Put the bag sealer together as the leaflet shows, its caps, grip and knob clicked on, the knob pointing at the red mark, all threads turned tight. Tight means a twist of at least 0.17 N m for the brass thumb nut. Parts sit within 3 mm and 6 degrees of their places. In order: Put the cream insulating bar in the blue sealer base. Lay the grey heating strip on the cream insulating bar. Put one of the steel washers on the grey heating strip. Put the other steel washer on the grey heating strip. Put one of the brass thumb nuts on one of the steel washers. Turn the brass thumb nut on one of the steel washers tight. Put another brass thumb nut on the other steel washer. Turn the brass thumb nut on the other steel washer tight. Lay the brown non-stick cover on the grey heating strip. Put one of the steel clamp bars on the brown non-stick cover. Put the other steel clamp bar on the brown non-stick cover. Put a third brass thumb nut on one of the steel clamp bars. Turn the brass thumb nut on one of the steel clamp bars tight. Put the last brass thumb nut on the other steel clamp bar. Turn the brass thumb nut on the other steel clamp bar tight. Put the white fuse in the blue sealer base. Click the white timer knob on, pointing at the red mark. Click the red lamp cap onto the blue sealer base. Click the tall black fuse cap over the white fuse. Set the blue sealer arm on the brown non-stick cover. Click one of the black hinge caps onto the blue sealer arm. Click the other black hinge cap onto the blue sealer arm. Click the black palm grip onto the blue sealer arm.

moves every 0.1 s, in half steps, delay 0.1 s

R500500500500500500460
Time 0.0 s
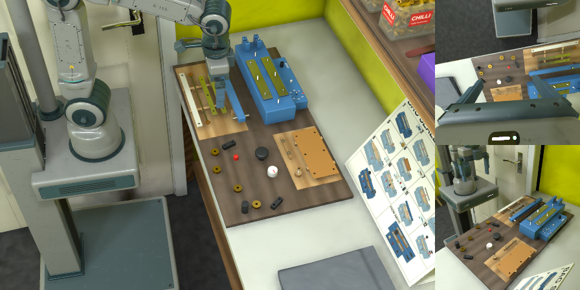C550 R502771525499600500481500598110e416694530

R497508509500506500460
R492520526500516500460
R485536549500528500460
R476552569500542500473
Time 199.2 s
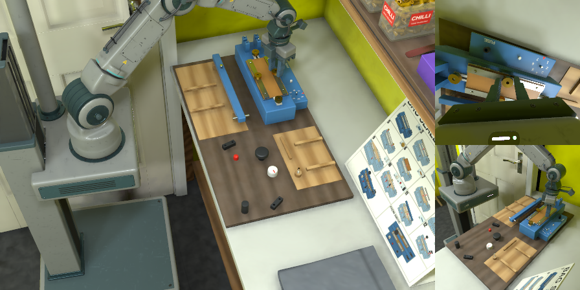C550 R548826602499600500563501422028e475729571

R499498498500482500500
R499498498500448500500
R500500500500416500500
R500500500502398499500
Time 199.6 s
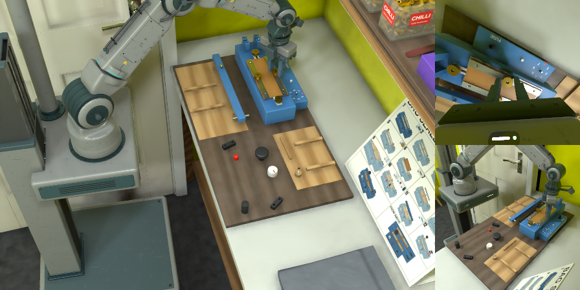C550 R548826602499600500580501440028e476729570

R500500500502390499500
R499500498500386500500
R500500500500386500500
R500500500500386500500
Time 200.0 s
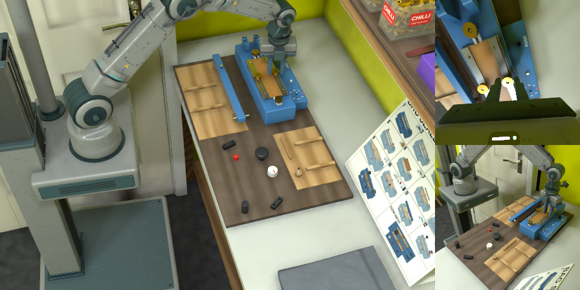C550 R548826602499600500599501515028e478728565

R500500500500386500500e519502467
R498500501500386500500
R500500500501386502500
R500500500501386502500
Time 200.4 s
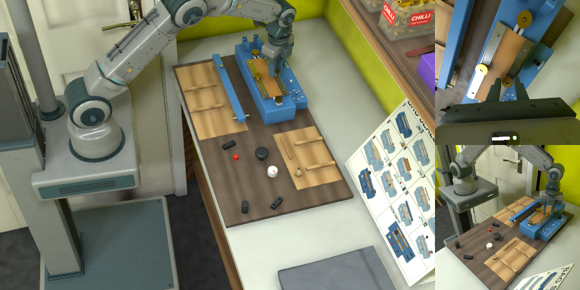C550 R547826602499600500556500583028e481728558

R502500499500386500500
R499500498500386500500
R497500499500386500500
R500502500500386500500
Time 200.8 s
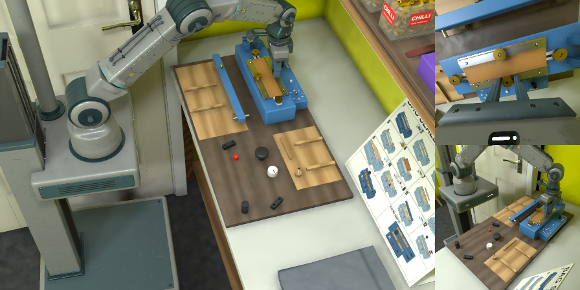C550 R548826602499600500477500597028e485730553

R500502500500386500500e519514468
R502500499500386500500
R501498497500386500500
R500500500500384500500
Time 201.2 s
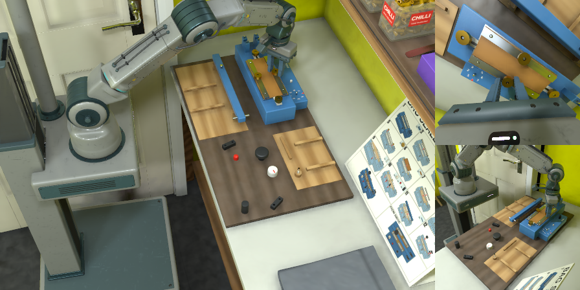C550 R548826602499600500413499549028e488732547

R500500500500386500500
R500500500501386502500
R500500500501386502500
R500500500500386500500e518522471
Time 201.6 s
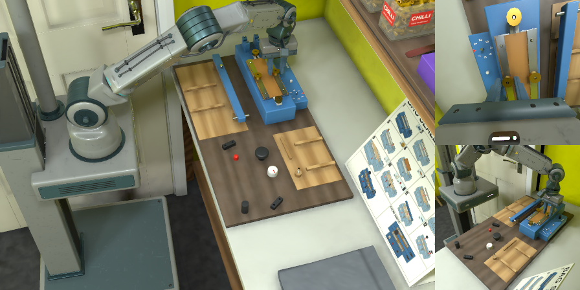C550 R548826602499600500405499469028e492735542

R500500500500386500500
R499500498500386500500
R500500500502396499500
R498500501502416499500
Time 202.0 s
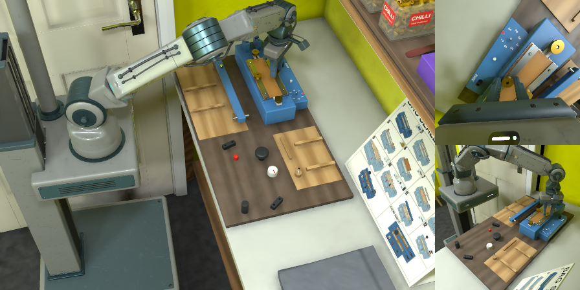C550 R548826602499600500458499409028e495740537

R500500500500446500500
R500500500500474500500
hold
hold
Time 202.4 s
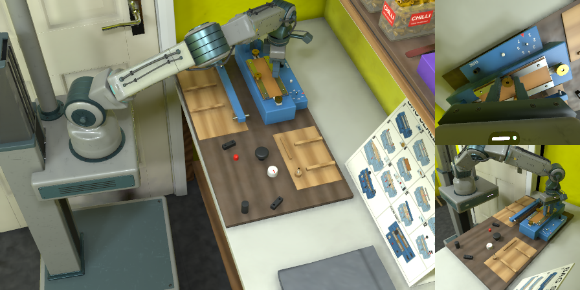C550 R548826602499600500490500400028e496742534

hold
R500500500500502500472
hold
hold
hold
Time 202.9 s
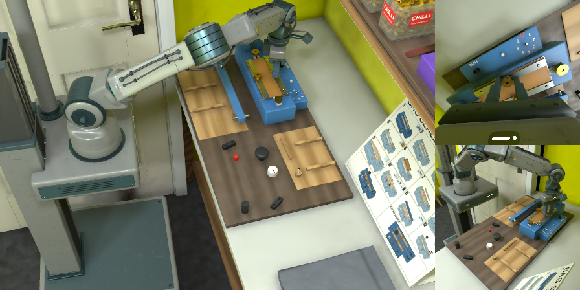C550 R548826602499600500490500401028e496742534

hold
hold
hold
hold
R500500500500518500500
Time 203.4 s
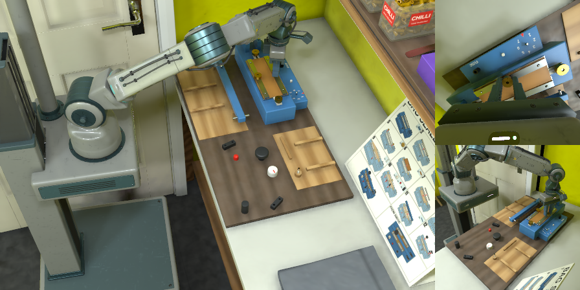C550 R548826602499600500489500401022e496742534

R500500500498550501500
R500500500498582501500e492490513
R500500500500602500500
R500500500500612500500
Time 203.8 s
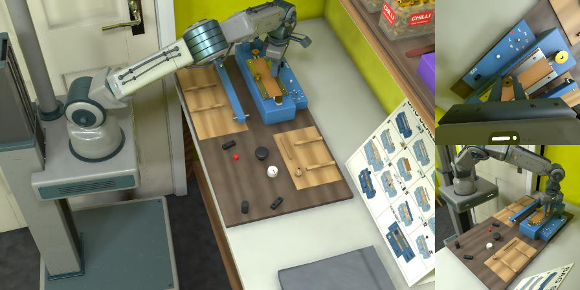C550 R548826602499600500458500409022e495740536

R500500500498614501500
R500500500498614501500
R500500500498614501500
R500500500500614500500
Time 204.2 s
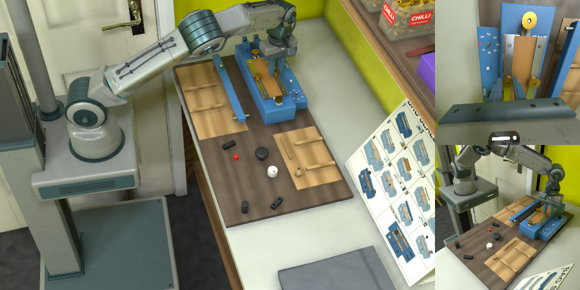C550 R548826602499600500405499468022e492736541

R500500500500614500500e486486521
R500500500498614501500
R500500500498614501500
R500500500500616500500
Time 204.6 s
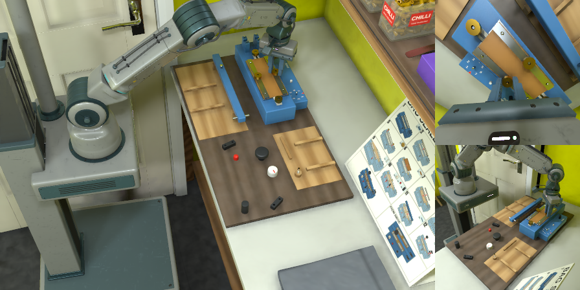C550 R548826602499600500412499548022e489733546

R500500500499616498500
R500500500500614500500
R498500501498614501500
R498500501498614501500e487494525
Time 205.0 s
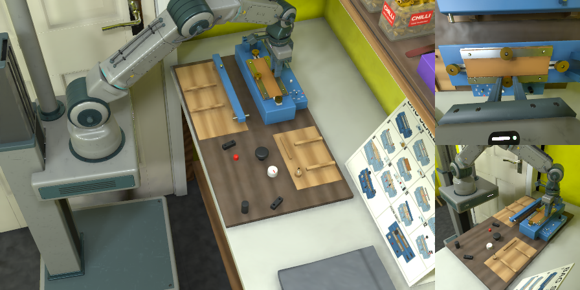C550 R548826602499600500476499597022e485730552

R500500500500614500500
R500500500500614500500
R500500500500614500500
R500500500500614500500
